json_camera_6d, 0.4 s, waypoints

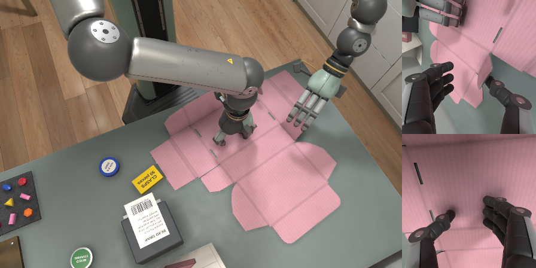R 92 5 895, 1 42 91, 82 -53 23, 49, tips 0 -34 145, 23 33 147, 0 32 147, -23 33 146. L 283 -45 850, -40 78 48, 45 -29 84, 55, tips 0 38 145, 23 -35 147, 0 -35 147, -23 -35 147. Base. Camera 835, 0 -42 -91
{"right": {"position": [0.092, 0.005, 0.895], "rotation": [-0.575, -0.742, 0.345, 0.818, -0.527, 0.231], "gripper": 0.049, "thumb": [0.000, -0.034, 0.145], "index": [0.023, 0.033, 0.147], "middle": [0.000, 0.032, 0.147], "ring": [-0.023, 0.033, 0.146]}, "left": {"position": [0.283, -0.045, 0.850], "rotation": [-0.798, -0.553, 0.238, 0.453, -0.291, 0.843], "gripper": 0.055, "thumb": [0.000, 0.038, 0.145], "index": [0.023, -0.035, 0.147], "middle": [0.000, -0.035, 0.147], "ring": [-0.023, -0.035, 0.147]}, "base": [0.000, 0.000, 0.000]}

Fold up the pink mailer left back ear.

{"right": {"position": [0.089, 0.010, 0.907], "rotation": [-0.578, -0.740, 0.345, 0.816, -0.526, 0.239], "gripper": 0.045, "thumb": [0.000, -0.029, 0.145], "index": [0.023, 0.031, 0.148], "middle": [0.000, 0.033, 0.147], "ring": [-0.023, 0.033, 0.146]}, "left": {"position": [0.252, -0.034, 0.834], "rotation": [-0.676, -0.681, 0.280, 0.530, -0.187, 0.827], "gripper": 0.055, "thumb": [0.000, 0.037, 0.146], "index": [0.023, -0.035, 0.147], "middle": [0.000, -0.035, 0.147], "ring": [-0.023, -0.035, 0.147]}, "base": [0.000, 0.000, 0.000]}
